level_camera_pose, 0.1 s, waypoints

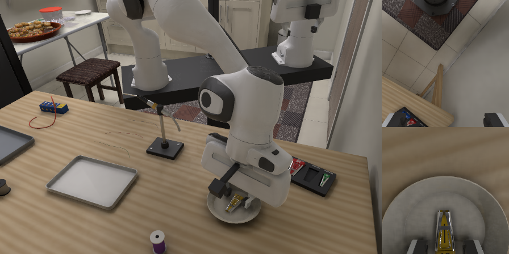R 78 491 423, -17 97 -20, -76 0 66, 36. L 326 264 873, 0 100 0, 97 0 23, 80. Camera 514, -3 57 82, 100 5 0
R519623356483597480424500566036 L582566468500600500597500523080

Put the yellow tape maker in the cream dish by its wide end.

R519621356483597480424500566036
